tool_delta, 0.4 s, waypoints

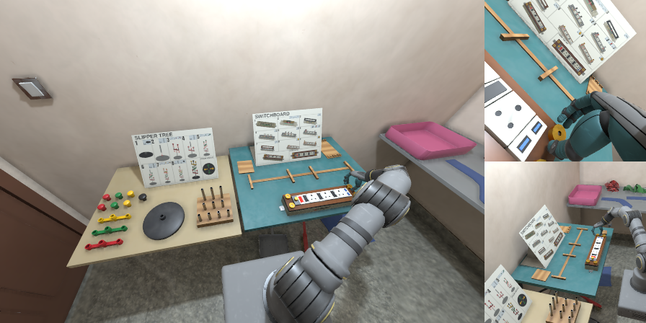R 522 629 485, 0 100 -1, -17 1 98, 27, tips 12 19 105, 20 59 105, 6 60 106. Base. Head -10 44. Camera 695, 0 69 72, 100 0 0

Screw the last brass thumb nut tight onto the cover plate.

R500499501500500464499t499500500i500501500m500500500 B500500500
